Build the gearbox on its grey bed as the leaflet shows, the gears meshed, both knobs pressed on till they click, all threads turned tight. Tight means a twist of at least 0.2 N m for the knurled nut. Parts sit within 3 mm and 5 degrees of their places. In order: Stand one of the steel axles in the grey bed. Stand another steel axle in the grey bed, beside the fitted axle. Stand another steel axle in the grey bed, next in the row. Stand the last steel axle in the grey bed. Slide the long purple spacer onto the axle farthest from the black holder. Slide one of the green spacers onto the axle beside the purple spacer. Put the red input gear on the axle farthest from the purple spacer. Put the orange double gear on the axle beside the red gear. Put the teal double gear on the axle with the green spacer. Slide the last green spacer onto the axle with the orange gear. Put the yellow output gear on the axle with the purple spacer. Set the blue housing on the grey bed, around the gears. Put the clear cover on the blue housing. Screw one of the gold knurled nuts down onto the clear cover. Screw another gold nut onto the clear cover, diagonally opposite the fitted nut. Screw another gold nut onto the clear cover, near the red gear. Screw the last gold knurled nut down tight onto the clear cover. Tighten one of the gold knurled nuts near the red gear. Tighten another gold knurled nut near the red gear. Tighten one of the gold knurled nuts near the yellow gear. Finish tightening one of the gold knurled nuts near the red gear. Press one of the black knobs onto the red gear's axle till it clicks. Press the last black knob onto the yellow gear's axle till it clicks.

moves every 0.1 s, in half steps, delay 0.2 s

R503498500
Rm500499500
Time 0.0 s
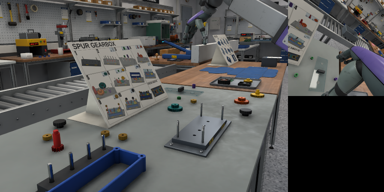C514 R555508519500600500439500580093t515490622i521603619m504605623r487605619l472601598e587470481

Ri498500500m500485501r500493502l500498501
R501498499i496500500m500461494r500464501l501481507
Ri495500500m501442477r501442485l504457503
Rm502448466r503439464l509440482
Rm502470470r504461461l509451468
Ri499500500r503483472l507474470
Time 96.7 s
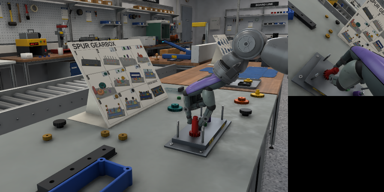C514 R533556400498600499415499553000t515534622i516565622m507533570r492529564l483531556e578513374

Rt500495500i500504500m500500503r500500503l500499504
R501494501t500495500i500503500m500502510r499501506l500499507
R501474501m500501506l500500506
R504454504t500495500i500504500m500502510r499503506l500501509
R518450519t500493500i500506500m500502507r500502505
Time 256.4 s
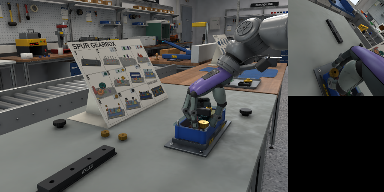C514 R534552388501600501401501489030t515525622i524570623m506570623r492531578l482532570e574499371

R501498501499392499500
R501498501499392499500m500499500
R500496500497394500500t500504500i500497500m500496500
R500498500497392500500t500505500i500496500m500495500
R500498500499420499500t500505500i500496500m500495500
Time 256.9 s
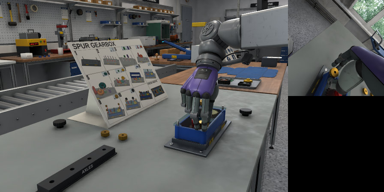C514 R535552389499600501454501411030t515525622i524570623m506569623r492531579l482532570e560499392

R500496500499464499500t500505500i500495500m500495500
R503496500499490499500t500504500i500495500m500495500
Rt500499500i500495500m501500500
Rt500504499i499498500m500497499
R503498500501528499500t500511496i499496499m500494497r500499497l500500498
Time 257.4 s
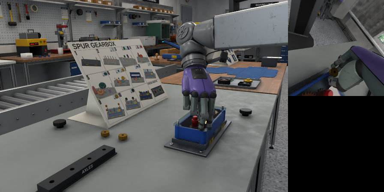C514 R534552389499600500499500400019t515530623i524564623m506564624r492531579l482532570e546499396

R503498500500572500500t501517494i498494498m500491496r500499496l501499496
R504498498500600500500t501513496m500492497r500499496l502499496
R503498497499608501500t502514496i499493499m500492497r500499496l502500496
R501498499500608503500t503515495i499493499m499491497r500499496l501500496
R501498499501608501500t503517494r500499496l501499496
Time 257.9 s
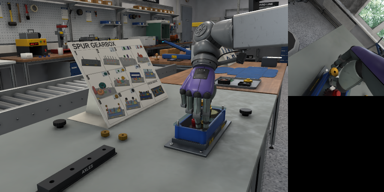C514 R534552389501600500448501415017t514531622i524563623m506563623r492530575l483531566e556499394

R501498499501608501500i498493498r500499496l501499496
R501498499501610501500t503517494r500499496l501499496
R501498499501610501500
R501498499501610501500r500499496l500500498
R501498499501608501500
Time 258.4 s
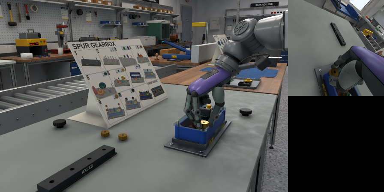C514 R534552389501600499400501498017t515531622i523563623m506562623r492529570l484530560e574499374

R501498499503604500500r500500496l500501499
R501498499503602500500
R500496500503600500500
R500498500503600500500i499492498r500500497
R500498500501604499500
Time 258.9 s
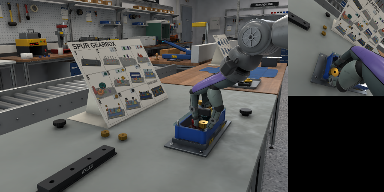C514 R535552388500600499442501581016t515532622i523563623m506562623r492528566l484531557e571498351

R500496500501608499500
R500496500503610497500
R501498501501608496500
R501498501500608497500
R501496501499608499500
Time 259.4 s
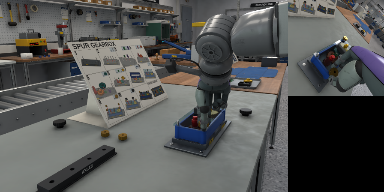C514 R534552388499600500535501594016t515531622i524563623m506562623r492528565l484531557e551499344

R501496501499608499500
R501496501499610499500
R501496501499610499500
R501496501497590497500t502510497i499495499m500495498l500500501
R503496503497540497500t500502500i500499500m500499500r500500499l500500501
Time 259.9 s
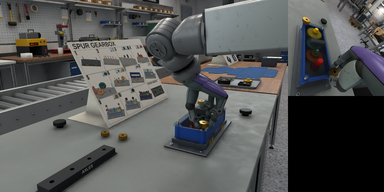C514 R534552388499600501598501521016t515531622i524563623m506562623r492528565l484531557e529499360

R503498500499486499500t500499500i500501500m500501500r500500501l501500500
R503498500500434500500r500500501l501500500
R503498500500404500500t501500500i500501500m500501500r500500499
R503498500500396500500t500499500i500501500r500500499
R501498499500392500500t500497499i500504500m500504499
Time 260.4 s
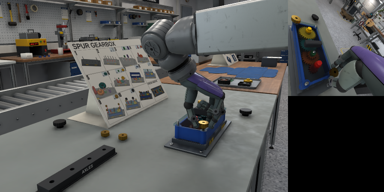C514 R534552389500600500597500523020t515529622i524565623m505565624r492528566l484531557e527499365

R503498500501394501500t500495499i500505500m500506499r500500503l499500505
R504496498501394501500t500496499m501505499
R504496498501392501500t500498500r499502507l499501510
R504498498503392503500r499502506l500501506
R503498500503394503500r499501505
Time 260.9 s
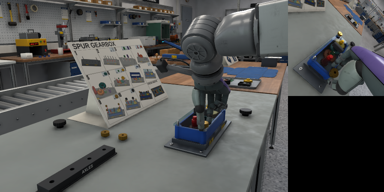C514 R534552389501600499534501594030t515525621i524570623m506570623r492528569l483531561e545499347

R503498500500394503500t500501500r500501503l500501502
R503498500500396503500r500501503l500501502
R504496501502398504500l500501502
R503496503500398503500r500501502l500501504
R501498501500398503500l500500504
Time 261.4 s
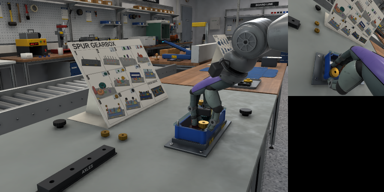C514 R534552388501600500441501581030t515525622i524570623m506570623r492531576l482532567e567498348

R501498501499396504500
R501496501497394503500
R500496503499392501500
R501498501499392501500
R501498501497392500500
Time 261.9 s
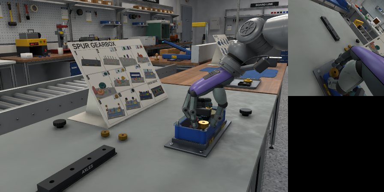C514 R534552388501600501400501499030t515525622i524570623m506570623r492532578l482532570e575499368

R500498500497392500500
R500498500497390500500
R500496500497392500500t500501500i500499500m500499500
R501496501499394499500t500504500i500496500m500496500
R500496500497404497500
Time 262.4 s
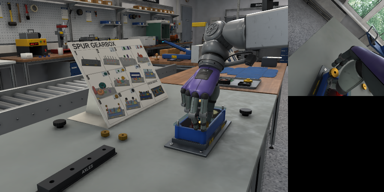C514 R534552388499600501446501416030t515525622i524570623m506570623r492532578l482532571e562499390

R500498500497442497500t500504500i500495500m500496500
Rt500503500i500495500m500496500
R503498500499496499500t500498500m500496500
Ri499500500m500496500
Rt500503499i499498499m500499499
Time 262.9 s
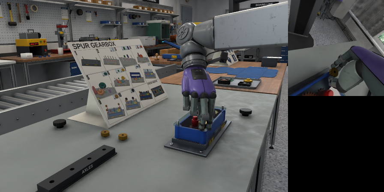C514 R534552389499600500499500400021t515529622i524564623m506565623r492532578l482532571e546499396

R503498500500510500500t501511497i499494499m500496498r500499497l501500498
R503498500501548501500t501517495i499491498m499493497r500499496l501499496
R501498499501588501500i499491498l502499496
R503498500500606500500t502515495i498491498m499492497r500499496l502499496
R501498499499608501500m500493497r500499496l502499496
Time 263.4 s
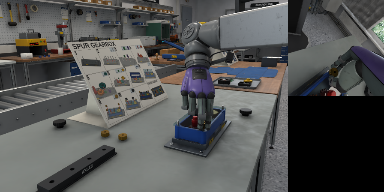C514 R534552389500600500475500403017t514531621i524563623m506564622r492531576l482531568e549499396

R501498499500608503500i498491498r500499496l501499496
R501496499501610501500t503515495r500499496l501499496
R501496499501608501500m500494498r500499496
R501498499501610501500r500499496l500500498
R501498499501608501500r500499496l500500498
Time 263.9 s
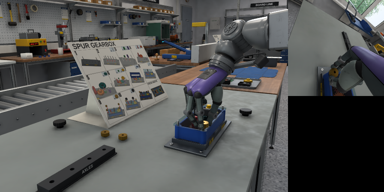C514 R534552389501600500405501469017t514531621i524562623m506563622r492529571l484530561e570499382

R503498500501608501500
R503498500503606500500t504515495r500500496l500501499
R501498499503604500500
R501498499503602500500
R501496499503600500500t504515495r499500497l500501499
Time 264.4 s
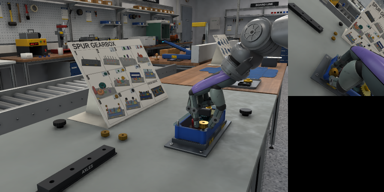C514 R534552388500600499422501562017t514531621i524562623m506563622r492528566l483530558e574499357

R500498500501602499500
R501498501501606499500
R501496501503608497500
R501496501503610497500
R501498501501610499500
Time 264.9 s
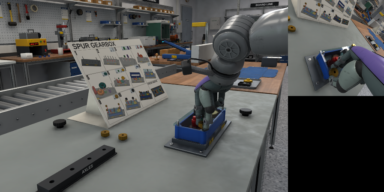C514 R534552388499600499505501600017t515531621i524562623m506563622r492529564l483531556e558498344

R501498501500608497500
R501496501499610499500
R501496501499610499500
R501496501499610499500
R501496501497606497500t504513495i499493498m500495498
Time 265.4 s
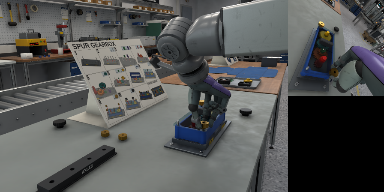C514 R534552389498600501587501549017t514531621i524562623m506563622r492529564l483531556e534499353

R501496501497566497500t502506498i499497499m500498499
R503498500499512499500t500499500i500499500m500500499r500500501
R503498500500458500500i500501500m500500499r500500501
R503498500500418500500t500499500m500501500r500500499
R503498500500398500500t500499500i500501500r500500499
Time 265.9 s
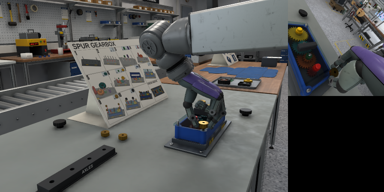C514 R534552389500600501600500499019t514530621i524563623m506564622r492529565l483531556e525499369

R501498499500394500500t500498500i500502500m500502500
R501496499500394500500t500495500i500505500m500504500r500500502l500500502
R504496498501394501500t500496500i500506500m500504500r500501507l500500504
R504498498503394503500t500498500r500501505l500500507
R504498498503392503500i500502500m501502501r500501504l500501510
